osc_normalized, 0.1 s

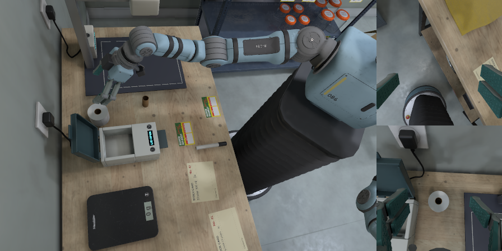R 489 -677 1113, 45 -40 -80, -67 -74 0, 98. L 565 206 1062, 30 -15 -94, 27 -93 24, 120. Camera 755 -302 1800, -43 -10 -90, -54 82 17

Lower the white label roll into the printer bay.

[-0.001, -0.001, -0.079, 0.000, 0.000, 0.000, -0.64, 0.005, 0.000, -0.074, 0.000, 0.000, 0.000, -1.00]
